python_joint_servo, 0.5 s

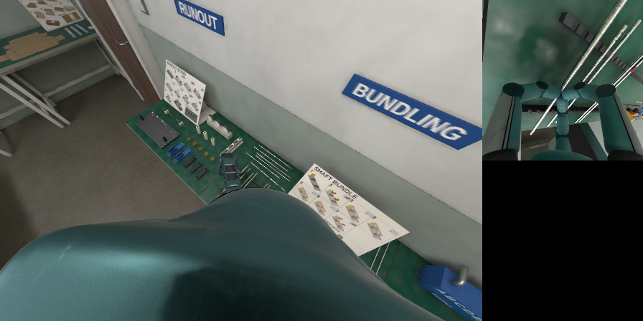R joints -27 18 57 11 -62 140, 408 149 816, -18 -35 -92, -42 -82 40, 3, tips 0 -13 136, 7 4 137, -6 4 137. Torso joints 838. Base. Camera 93 18 1714, 46 13 -88, 27 -96 0
arm.servo_j([-0.470, 0.311, 0.995, 0.190, -1.075, 2.444])
arm.gripper.move(0.003)
arm.move_thumb(0.000, -0.013, 0.136)
arm.move_index(0.007, 0.004, 0.137)
arm.move_middle(-0.006, 0.004, 0.137)
torso.move(0.838)
base.move(0.000, 0.000, 0.000)

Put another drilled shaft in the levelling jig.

arm.servo_j([-0.260, 0.076, 1.572, 0.200, -1.369, 2.511])
arm.gripper.move(0.000)
arm.move_thumb(0.000, -0.006, 0.132)
arm.move_index(-0.001, -0.001, 0.130)
arm.move_middle(0.004, -0.002, 0.129)
